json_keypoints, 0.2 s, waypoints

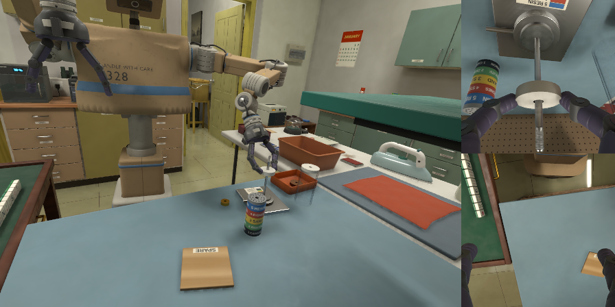R 436 -122 353, 0 0 -100, 0 100 0, 126, tips 0 -74 146, 0 74 147. L 459 393 132, 61 14 -78, -22 98 0, 42, tips 0 30 146, 0 -29 146. Base. Camera 1049 40 425, -88 33 -35, 32 94 8
{"right": {"points": [436.3, -121.3, 473.2, 436.3, -194.6, 353.3, 436.2, -48.5, 353.1], "thumb": [0.0, -74.4, 146.1], "index": [0.0, 73.6, 146.7]}, "left": {"points": [385.8, 376.6, 224.9, 452.6, 423.6, 131.6, 466.4, 362.7, 131.7], "thumb": [0.0, 30.3, 145.6], "index": [0.0, -28.7, 146.1]}, "base": [0.0, 0.0, 0.000]}

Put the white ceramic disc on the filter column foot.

{"right": {"points": [436.2, -121.4, 473.3, 436.3, -194.5, 353.3, 436.3, -48.4, 353.2]}, "left": {"points": [385.3, 377.0, 174.6, 454.2, 416.5, 81.5, 464.7, 369.7, 81.7], "thumb": [0.0, 12.9, 140.8], "index": [0.0, -5.6, 138.4]}, "base": [0.0, -0.5, -0.001]}
